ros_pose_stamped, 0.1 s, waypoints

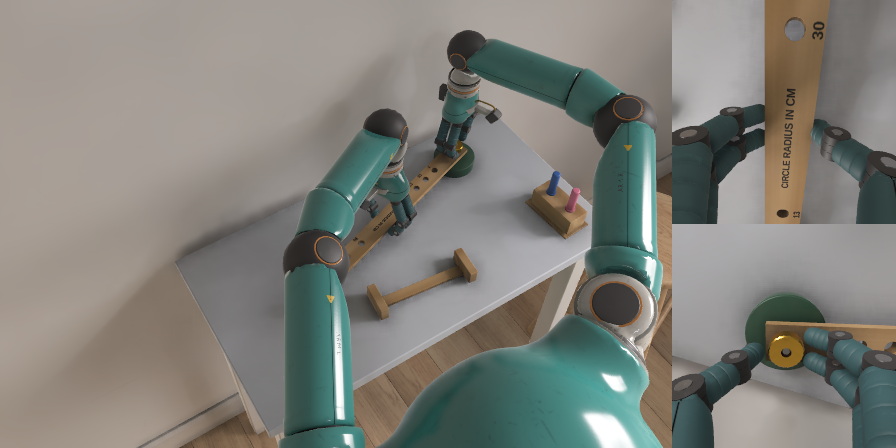R 609 -382 60, 0 0 -100, -37 93 0, 32, tips 0 -25 145, 12 25 147, -12 24 147. L 542 -163 40, -4 1 -100, 96 28 -4, 32, tips 0 29 145, 12 -21 146, -12 -21 146. Base. Camera -128 320 1138, 52 -29 -80, -54 -84 -5
right_pose: {position: {x: 0.6092, y: -0.3823, z: 0.0602}, orientation: {x: 0.187, y: -0.982, z: 0.001, w: 0.000}}
right_gripper: {position: 0.0325}
right_thumb: {thumb_x: 0.0000, thumb_y: -0.0252, thumb_z: 0.1453}
right_index: {index_x: 0.0115, index_y: 0.0246, index_z: 0.1471}
right_middle: {middle_x: -0.0115, middle_y: 0.0241, middle_z: 0.1471}
left_pose: {position: {x: 0.5418, y: -0.1632, z: 0.0400}, orientation: {x: -0.601, y: -0.799, z: 0.009, w: 0.021}}
left_gripper: {position: 0.0324}
left_thumb: {thumb_x: 0.0000, thumb_y: 0.0287, thumb_z: 0.1451}
left_index: {index_x: 0.0115, index_y: -0.0208, index_z: 0.1463}
left_middle: {middle_x: -0.0115, middle_y: -0.0207, middle_z: 0.1464}
base: {forward: 0.0000, left: 0.0000, turn_left: 0.000}

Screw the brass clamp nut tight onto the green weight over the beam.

right_pose: {position: {x: 0.6093, y: -0.3822, z: 0.0591}, orientation: {x: 0.184, y: -0.983, z: 0.003, w: 0.001}}
right_gripper: {position: 0.0320}
right_thumb: {thumb_x: 0.0000, thumb_y: -0.0248, thumb_z: 0.1453}
right_index: {index_x: 0.0115, index_y: 0.0243, index_z: 0.1470}
right_middle: {middle_x: -0.0115, middle_y: 0.0234, middle_z: 0.1469}
left_pose: {position: {x: 0.5412, y: -0.1633, z: 0.0393}, orientation: {x: -0.601, y: -0.799, z: 0.009, w: 0.021}}
left_gripper: {position: 0.0184}
left_thumb: {thumb_x: 0.0000, thumb_y: 0.0096, thumb_z: 0.1389}
left_index: {index_x: 0.0115, index_y: -0.0052, index_z: 0.1405}
left_middle: {middle_x: -0.0115, middle_y: -0.0061, middle_z: 0.1414}
base: {forward: -0.0004, left: -0.0004, turn_left: 0.000}
